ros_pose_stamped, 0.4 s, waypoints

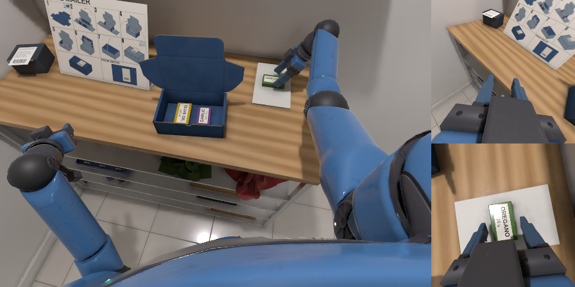R 689 -434 45, 20 42 -88, 90 -43 0, 72. L 539 327 140, 84 18 -50, 21 -98 0, 40. Base. Camera 96 -17 638, 50 -13 -85, -25 -97 0
right_pose: {position: {x: 0.6887, y: -0.4338, z: 0.0448}, orientation: {x: -0.822, y: -0.516, z: -0.204, w: 0.129}}
right_gripper: {position: 0.0722}
left_pose: {position: {x: 0.5386, y: 0.3272, z: 0.1398}, orientation: {x: -0.862, y: -0.091, z: -0.495, w: 0.053}}
left_gripper: {position: 0.0399}
base: {forward: 0.0000, left: 0.0000, turn_left: 0.000}

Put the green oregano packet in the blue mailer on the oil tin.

right_pose: {position: {x: 0.6919, y: -0.4264, z: 0.0273}, orientation: {x: -0.822, y: -0.516, z: -0.204, w: 0.129}}
left_pose: {position: {x: 0.5386, y: 0.3272, z: 0.1394}, orientation: {x: -0.862, y: -0.091, z: -0.495, w: 0.053}}
